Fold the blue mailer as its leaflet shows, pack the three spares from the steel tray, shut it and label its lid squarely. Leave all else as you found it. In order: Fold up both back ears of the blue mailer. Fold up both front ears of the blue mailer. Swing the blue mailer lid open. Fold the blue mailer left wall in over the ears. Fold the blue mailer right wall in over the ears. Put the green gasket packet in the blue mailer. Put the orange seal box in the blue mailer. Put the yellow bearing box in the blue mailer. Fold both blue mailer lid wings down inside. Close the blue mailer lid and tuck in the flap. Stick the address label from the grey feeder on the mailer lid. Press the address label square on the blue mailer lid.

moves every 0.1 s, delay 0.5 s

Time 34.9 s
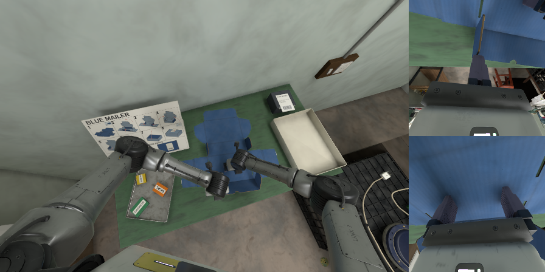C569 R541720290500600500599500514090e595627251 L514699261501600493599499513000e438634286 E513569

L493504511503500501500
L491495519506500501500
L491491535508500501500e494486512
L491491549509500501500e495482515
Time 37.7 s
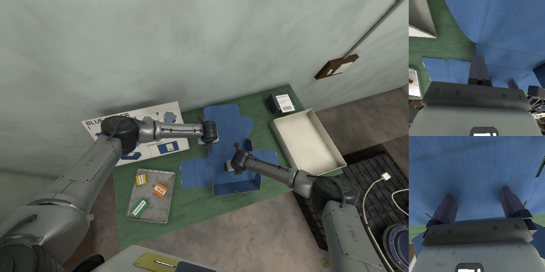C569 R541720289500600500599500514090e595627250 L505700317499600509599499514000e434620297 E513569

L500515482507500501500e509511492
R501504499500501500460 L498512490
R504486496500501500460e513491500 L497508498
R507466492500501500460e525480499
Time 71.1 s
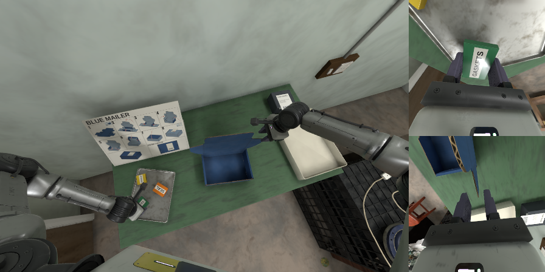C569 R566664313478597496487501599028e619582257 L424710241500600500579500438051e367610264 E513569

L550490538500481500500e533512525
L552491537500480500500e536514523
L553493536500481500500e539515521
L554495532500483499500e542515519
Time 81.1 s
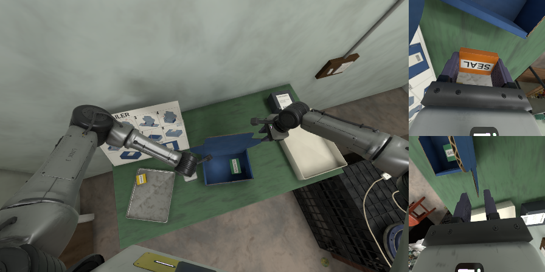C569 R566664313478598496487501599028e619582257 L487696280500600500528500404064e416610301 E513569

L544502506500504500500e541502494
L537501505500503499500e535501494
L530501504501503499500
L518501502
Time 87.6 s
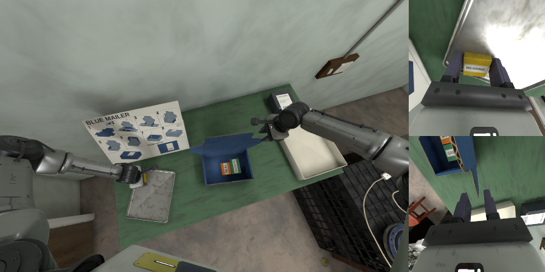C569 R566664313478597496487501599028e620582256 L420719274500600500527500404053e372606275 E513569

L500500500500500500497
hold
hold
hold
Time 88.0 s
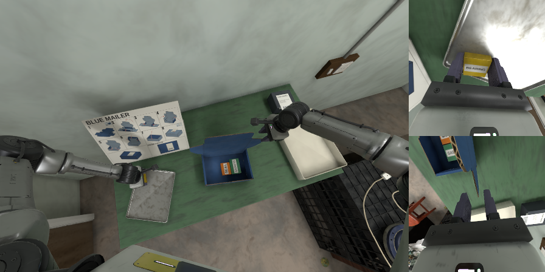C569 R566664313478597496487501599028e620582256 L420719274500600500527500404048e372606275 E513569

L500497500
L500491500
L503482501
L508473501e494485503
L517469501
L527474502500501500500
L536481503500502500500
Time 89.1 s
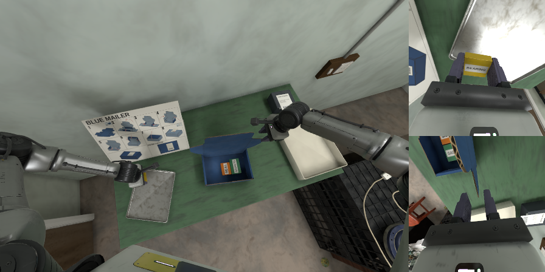C569 R565663313478597496487501599028e620582256 L425707274500600500527500404047e370600276 E513569

L565491506500504500500e553515527
L564493506500504500500e553515523
L560495506500503500500e552513518
L556497506500502500500e550511515
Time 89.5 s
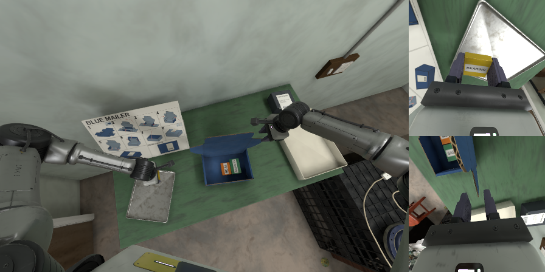C569 R566663313478597496487501599028e620582256 L445700276500600500523500403047e378604283 E513569

L552499506500502499500e547508511
L550501506
L549501506500501500500
L549502506500501500500
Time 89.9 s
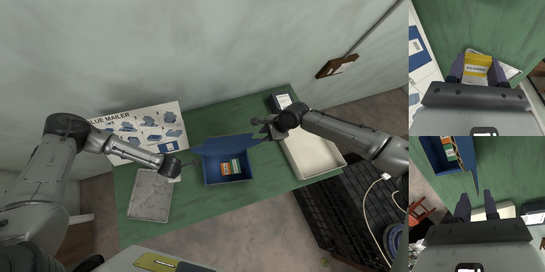C569 R566664313478598496487501599028e619582257 L472697278500600500517500401047e400610294 E513569

L546503506500501500500
L541503505500501500500
L534502504
L525501503
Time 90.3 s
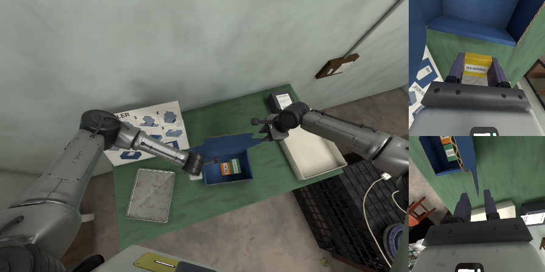C569 R565664313478597496487501599028e620582256 L494697281500600500515500401047e420614299 E513569

L515501502
L507500502
L502500501
hold
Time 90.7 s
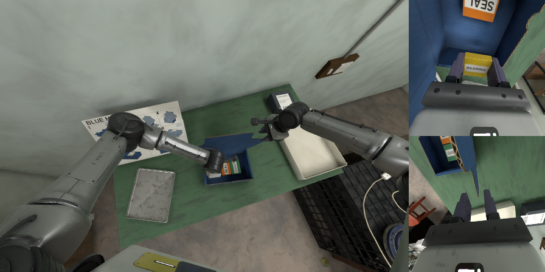C569 R566664313478598496487501599028e620582257 L513698283500600500513500401047e438618299 E513569

hold
L500517502e504504497
L499534505
L499542504
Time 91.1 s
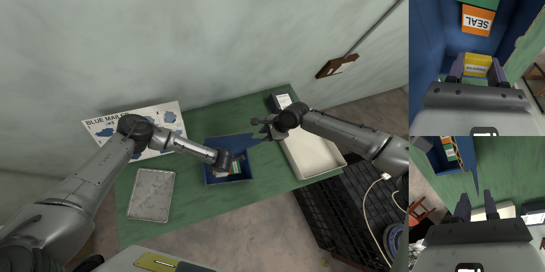C569 R566664313478597496487501599028e620582257 L518698284500600500513500401047e445619298 E513569

L499539503
L500530502
L500519502500501500512
L500509501
L500503500
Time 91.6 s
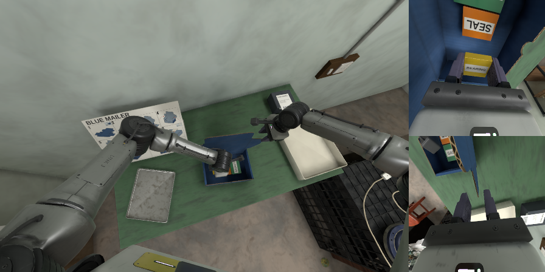C569 R566664313478597496487501599028e620582256 L518705285500600500513500401047e447621296 E513569

hold
hold
hold
hold
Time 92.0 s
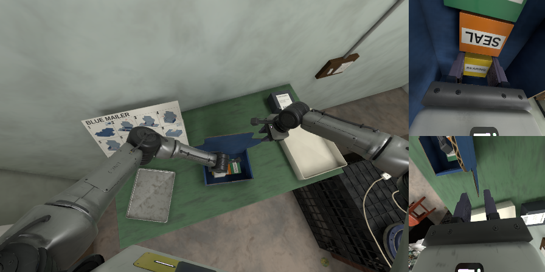C569 R566663313478597496487501599028e620582257 L518718286500600500513500401047e450627291 E513569

hold
L500481500
L500462499e490481517
L498451498e487475521
L494452494500500500469e484477518
L482458494500500498500e472479516
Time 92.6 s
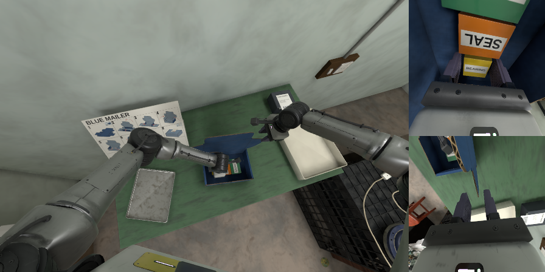C569 R566664313478597496487501599028e620582256 L518719286500600500512500401059e450628290 E513569

L468465498500500496500e457480514
L456466502500500494500e444478511
L454463504500500493500e439475508
L459462505500500493500e443474504
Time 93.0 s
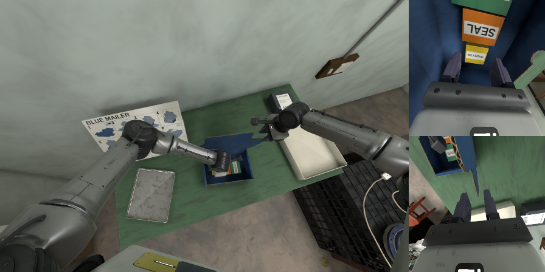C569 R566664313478597496487501599028e620582256 L518706285500600500512500401059e446622296 E513569

L467462507501500493500e450474501
L478463511501500493500e461474500
L487465515500500493500
L492470520500500494500
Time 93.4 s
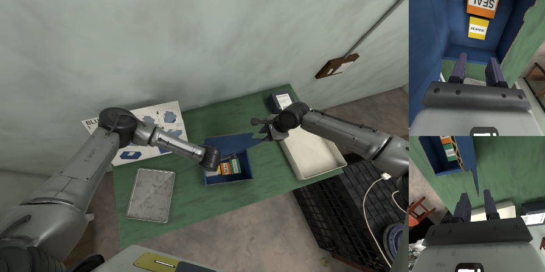C569 R566664313478597496487501599028e620582256 L506690284506600501512500401036e430613302 E513569

L494477524500500496500
L495487528500500498500
L496495529
L497498522
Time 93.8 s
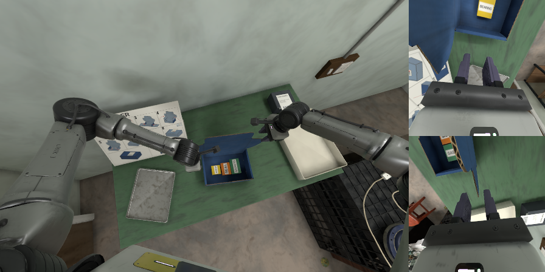C569 R565664313478597496487501599028e620582256 L492674287516599502512500401028e409602303 E513569

L499499512
L500500505
hold
hold
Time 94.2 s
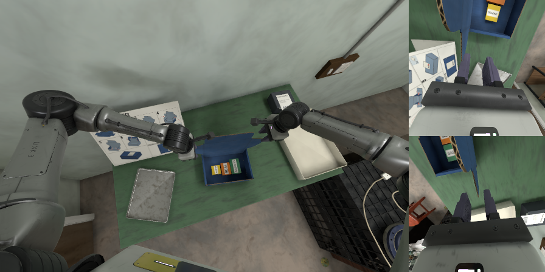C569 R566664313478597496487501599028e620582256 L489664297522597502512499401028e401594302 E513569

hold
R497513499500500500496 L502513500500500500496
R493525499 L505525500
R492532497499500500500 L506531499499500500500e512515500
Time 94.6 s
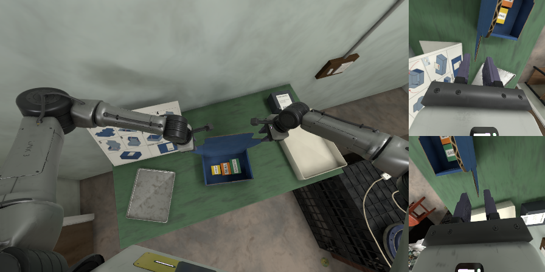C569 R566664313478597496487501599028e620582256 L488664303522597502512499401028e401592303 E513569

R494528498 L506528500
R496518500500500500476 L504518501
R498507500 L502508500500500500476
R499502501
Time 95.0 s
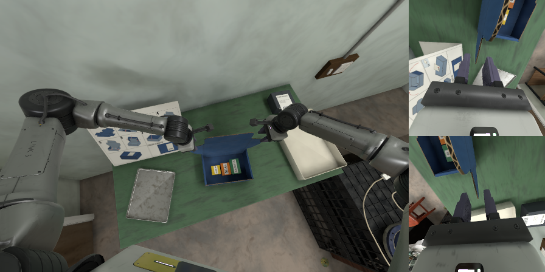C569 R565667313478597496487501599028e619583257 L489667304522597502512499401028e401593303 E513569

R500501500500502500500 L501501500501498500500
R500501497501510500500 L501501497501489500500
R500501493501520500500 L502501493501480501500
R500501489501528500500e510496491 L503501490501473500500
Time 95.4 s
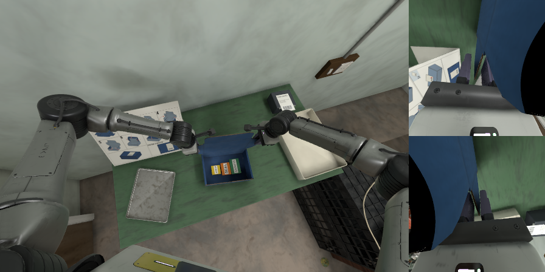C569 R562677313478597495487502599011e615590259 L491677304522597501512498401020e405599302 E513569

R499501489502531500500 L504501490502469500500
R498502488502533501500 L506501490502467500500
R497502488502533501500 L507501489502467500500
R496502488502533501500 L508502490503467499500e513521493
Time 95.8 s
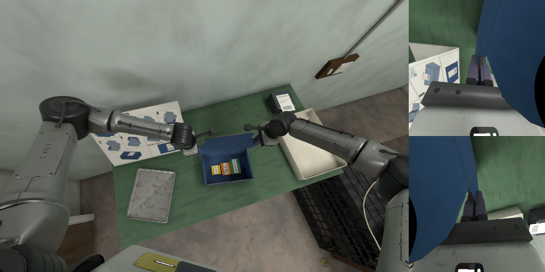C569 R562677312478597498497501600002e616590258 L491677303522597504522499402002e406600302 E513569

R495502488503533502500 L509502490503467499500e516521493
R494502489502533502500 L509502492503468499500e517522492
R493503490502533502500 L509502492503468498500e518523490
R492503491502532503500 L510502494503468498500e519523490
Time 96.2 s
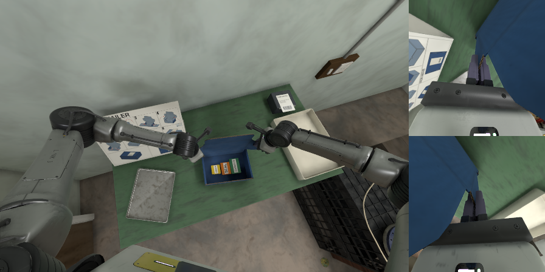C569 R562677307479597511540498592002e620589254 L493677298517597516562502421002e406608299 E513569

R492503491503532503500 L510503494504468498500e520522489
R492503492504531504500 L510503494505469497500
R493505491506528505500 L509504493507472497500
R496508488512520505500 L507508489514480498500
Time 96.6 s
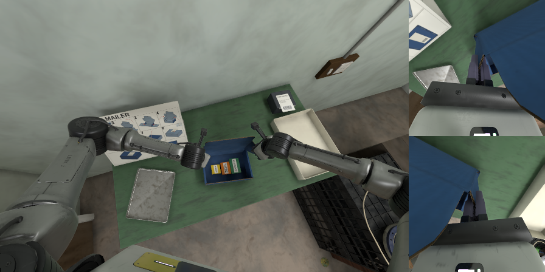C569 R559677303485596524578496563002e623593248 L497677295509596527591503458002e412617295 E513569

R499512484519511505500 L505512484520489500500
R501517481524505505500 L504516481525495502500e523517486
R503519480526502504500 L503519480527499503500e525516486
R503520483526501503500 L502520482526500503500e524516484
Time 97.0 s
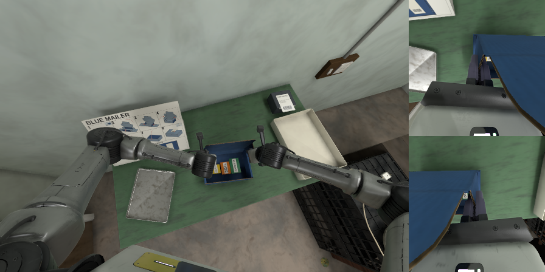C569 R556678299493593535597499523002e623602244 L501678292498593536600501503002e421626291 E513569

R502520486524500503500 L501520485524500503516e523515483
R502518489521500503500 L501518489521500503500
R502516491518500502500e490519478 L501516491518500503500
R501511494511500501500e493512488 L500511494511500502500
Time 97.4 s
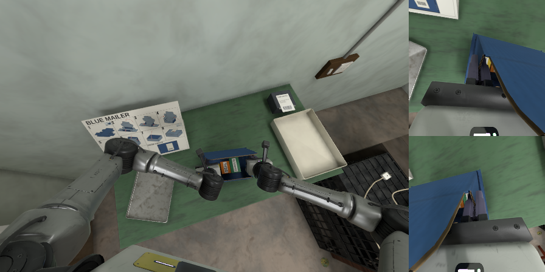C569 R555683293493578563600502508002e624613231 L503683286491578562598498518002e430634284 E513569

R499505498
hold
L500500501500500500500
R499501500500500500500 L500500500
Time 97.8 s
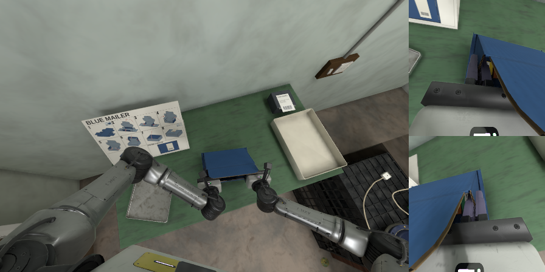C569 R556691287490552585600504509002e622625214 L504691281488551585599496517008e440641278 E513569

hold
hold
L500497494e495505492
L500494487e489513481
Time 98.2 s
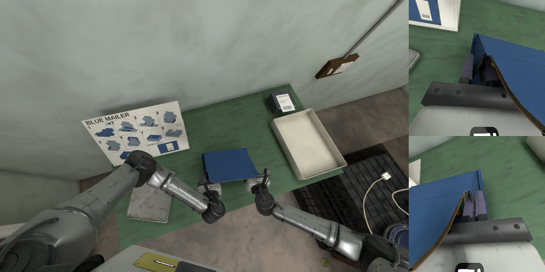C569 R556693286490545589600504509002e620628211 L504693280487545588599496516018e442643275 E513569

L501489474e481525460
L500483468499501500482e476529447
L487481476493503503500e467519458
L474481491487505506500e458506477
L466484502481509509500e451499485
